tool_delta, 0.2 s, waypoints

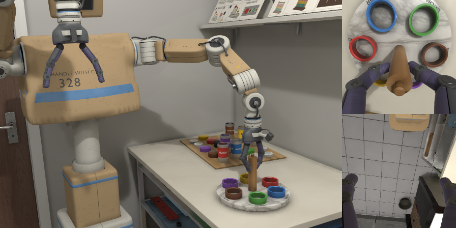R -264 99 962, 0 100 0, 88 0 48, 126, tips 0 -74 146, 0 74 147. L 270 457 1203, 0 100 0, -80 0 -60, 22, tips 0 20 145, 0 -19 146. Base. Camera 568, -1 21 98, 100 4 0

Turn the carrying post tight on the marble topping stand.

R500500500500500500500 L500500499500500521485t500472486i500540477 B500500500
